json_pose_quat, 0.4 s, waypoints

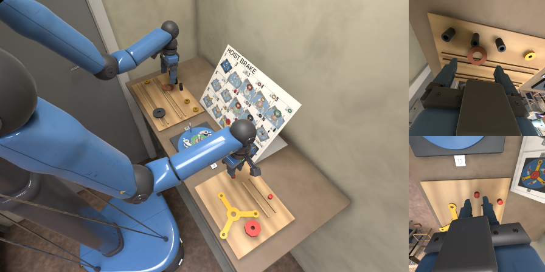R 492 -247 70, 0 1 -100, 99 15 0, 28. L 508 344 85, -19 0 -98, 1 -100 0, 87. Base. Camera 210 -524 790, 30 52 -80, 86 -51 -1
{"right": {"position": [0.492, -0.247, 0.070], "rotation": [0.004, -0.652, -0.758, -0.002], "gripper": 0.028}, "left": {"position": [0.508, 0.344, 0.085], "rotation": [0.002, -0.995, -0.003, 0.096], "gripper": 0.087}, "base": [0.000, 0.000, 0.000]}

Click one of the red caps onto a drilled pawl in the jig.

{"right": {"position": [0.492, -0.247, 0.060], "rotation": [0.001, -0.656, -0.755, 0.001]}}
